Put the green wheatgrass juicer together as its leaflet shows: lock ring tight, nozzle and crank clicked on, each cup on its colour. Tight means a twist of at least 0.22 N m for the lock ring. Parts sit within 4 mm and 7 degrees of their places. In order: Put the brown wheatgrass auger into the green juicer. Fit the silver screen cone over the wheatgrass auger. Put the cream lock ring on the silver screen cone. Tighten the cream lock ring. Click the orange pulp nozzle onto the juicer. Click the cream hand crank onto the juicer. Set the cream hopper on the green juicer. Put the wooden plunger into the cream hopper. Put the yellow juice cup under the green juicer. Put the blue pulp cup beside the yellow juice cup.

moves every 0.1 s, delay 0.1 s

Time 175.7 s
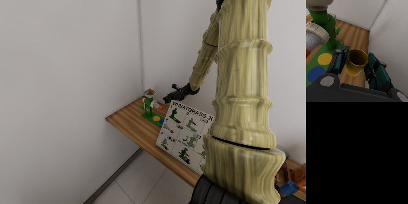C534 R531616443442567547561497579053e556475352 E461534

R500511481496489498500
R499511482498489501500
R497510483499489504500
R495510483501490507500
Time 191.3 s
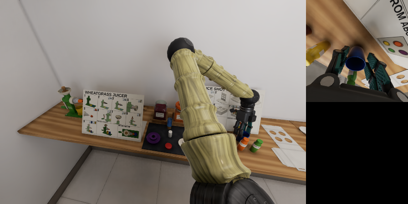C534 R641633375509597476594500533054e530520385 E461534

R495469502500497501500e488486492
R491466505500493501500e484482489
R485463509500488502500e478478486
R480461512500485502500
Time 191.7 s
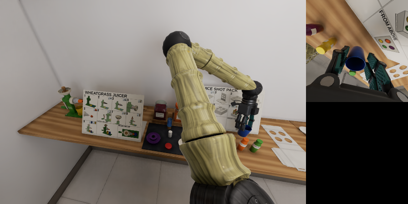C534 R638619376510597477591501541054e524514382 E461534

R477460514500483503500
R476460515500482503500
R476460515500481503500
R476460515500481503500e478474475
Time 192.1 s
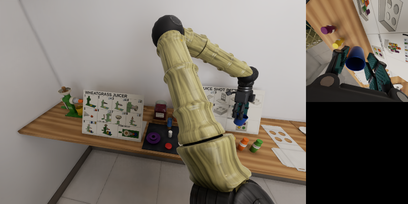C534 R628602383512597480577504564054e513501373 E461534

R475463516500482503500e480477475
R475466516500482503500e482478475
R474469516500482504500e484479475
R473472516500482503500e486480476
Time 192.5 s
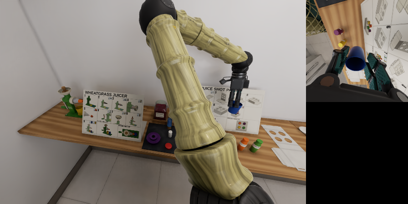C534 R617586390513598484555506583054e504490361 E461534

R472476516500481503500e485482477
R471479517500481503500e487484478
R471482517500482503500e489486478
R470484518500482503500e489487479
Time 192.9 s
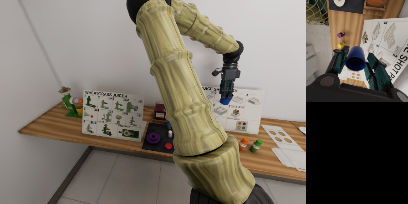C534 R604575398513598488529508595054e497483351 E461534

R469487517500481503500e490488481
R469488518500481502500
R469489518500481502500
R468489517500482503500
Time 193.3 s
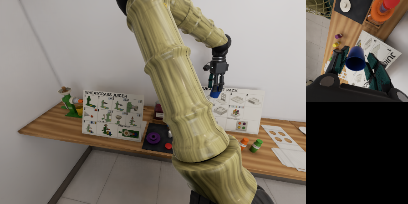C534 R591570406513599491500509600054e492478343 E461534

R468488517500482503500
R469488518500481502500
R469489517500481502500e497493486
R468489517500482503500e498493487
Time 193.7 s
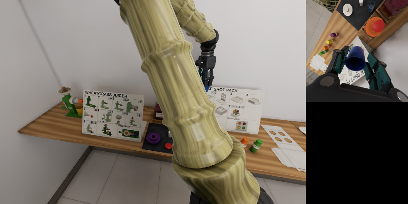C534 R577565414512599494471509595054e490473335 E461534

R467490517500482503500e499493488
R467491516500481503500e500493488
R467493515501481503500e500493489
R466494514501481502500
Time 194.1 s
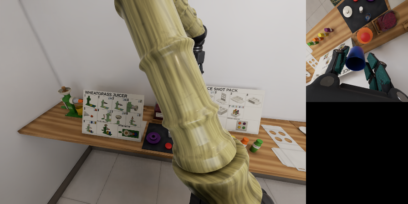C534 R562561422510599497445508583054e489470330 E461534

R465495513500482502500
R463497512500482502500
R463499511500481502500
R463499511500481502500
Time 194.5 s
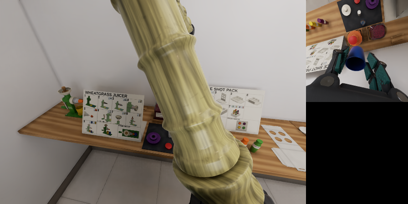C534 R546559428508600499423506564054e488468326 E461534

R462499510500482503500
R461500510500482503500e499499496
R461501510500481502500
R461501510500481502500
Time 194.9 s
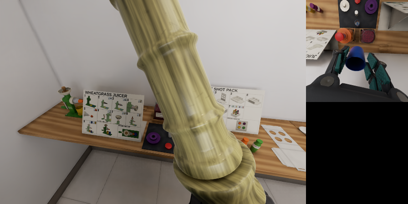C534 R529559432505600501408504539054e488467323 E461534

R462500510500481502500
R463500510500482502500
R462500510500482503500e500500502
R461501509500481503500
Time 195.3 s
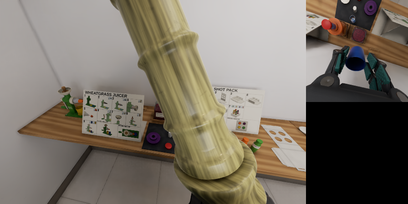C534 R512559437502600501401502511054e488467323 E461534

R461502509501481502500
R462503508501482502500
R462504507500482502500
R461506506500481503500
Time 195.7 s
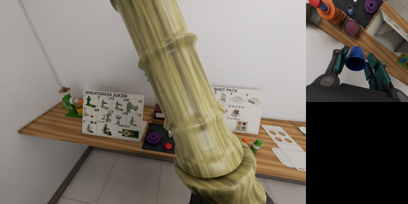C534 R493561442499600502402499479054e488468326 E461534

R460507505501481503500
R461507504501481503500e497506506
R460508503501481502500e496507507
R459510502501482502500e498506508
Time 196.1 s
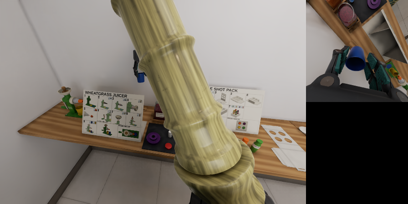C534 R478564444495600502411496454054e487470328 E461534

R460511501501482503500e498506508
R461512501501481503500e497507509
R460512500501481503500
R460512500500482503500
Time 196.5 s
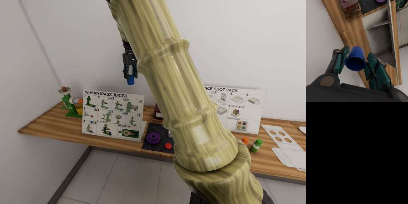C534 R460569444492600501428495430054e486473331 E461534

R460512500500482503500
R460512501501481503500
R460513501501481503500
R460513500501482503500e491515512
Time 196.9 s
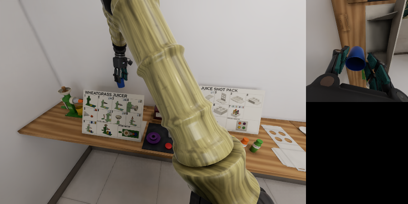C534 R442574445488599499452493413054e484477337 E461534

R460515500501482503500
R460518500501481503500
R462521500501482503500
R462524499501482503500
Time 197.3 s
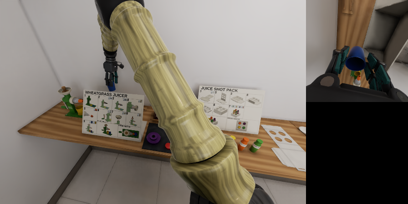C534 R424582445486599496479493403054e480485343 E461534

R462527499502482504500
R462530499502482504500
R463533499501481504500
R463536499501481504500e485532516
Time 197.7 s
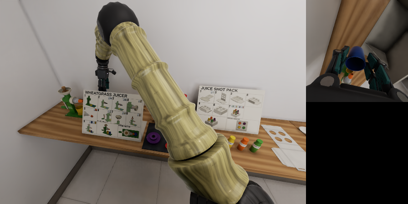C534 R407594445483598493507495400054e476496350 E461534

R464538498502482504500
R463539497502482504500
R463539498502482504500
R464540498502482504500
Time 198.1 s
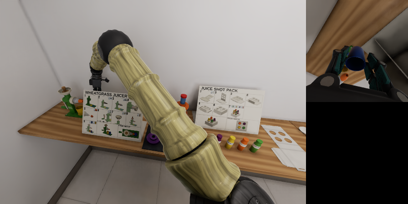C534 R390611444480598490536497407054e469511358 E461534

R466538497501484504500
R470533495501487503500
R476524493501492502500
R482517490501496501500
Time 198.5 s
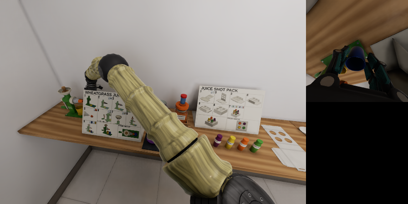C534 R376627443479597486556500417054e462530363 E461534

R488510491
R493506494
R497503497
R499501499
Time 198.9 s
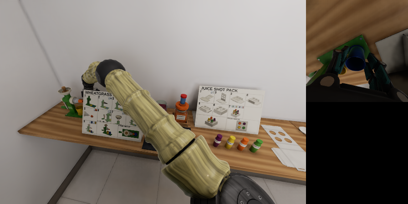C534 R372631440479597487557501418054e459535362 E461534

hold
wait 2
R499500499
R498501499
R498502498499500501500
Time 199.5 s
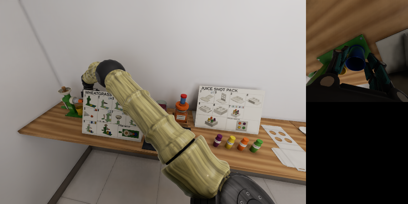C534 R371631440479597487557501418054e458536362 E461534

R498503499
R499503500
R500503499
R500501499
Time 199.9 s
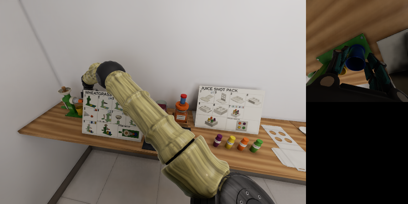C534 R370632439478597486557501418054e458537362 E461534

hold
hold
hold
hold
R500500500500500500516
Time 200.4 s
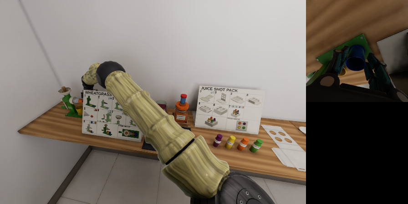C534 R370633439478597486557501418054e458537362 E461534

hold
hold
hold
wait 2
R501494500
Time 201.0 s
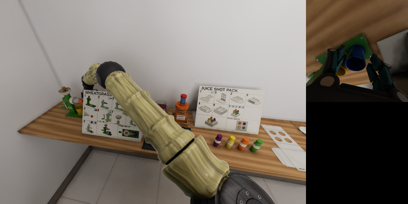C534 R370633439478597486557501418070e458537362 E461534

R502487501
R505477503
R508469505
R512462506e507477496
